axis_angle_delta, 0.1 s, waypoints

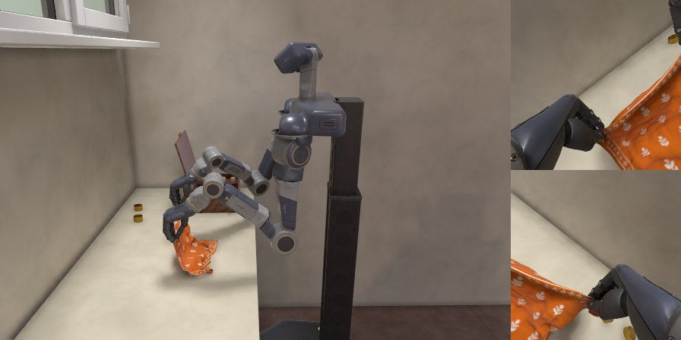R 522 33 957, 13 5 -99, 98 17 14, 0, tips 15 37 125, 21 50 126, 4 50 127, -13 47 122, -27 48 110. L 466 270 944, 14 -2 -99, -99 -10 -14, 0, tips 16 -38 124, 22 -50 126, 5 -47 125, -13 -47 122, -27 -49 110. Base. Camera 66 1431 1542, 10 -95 -29, -99 -11 0

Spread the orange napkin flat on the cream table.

right position: 1.0 0.1 -0.9; rotation: 0.66 -0.75 -0.05 0.6; thumb: 0.6 4.3 -2.4; index: -0.3 -2.4 -1.2; middle: 0.1 -1.5 -0.8; ring: 0.0 0.1 0.0; little: 0.0 0.0 0.0
left position: 0.9 0.2 -0.8; rotation: 0.44 -0.90 -0.01 0.4; thumb: 0.4 -3.9 -2.2; index: -0.4 2.5 -1.3; middle: 0.0 1.1 -0.7; ring: 0.0 0.0 0.0; little: -0.1 -0.1 0.0
base: 0.0 0.0 0.0
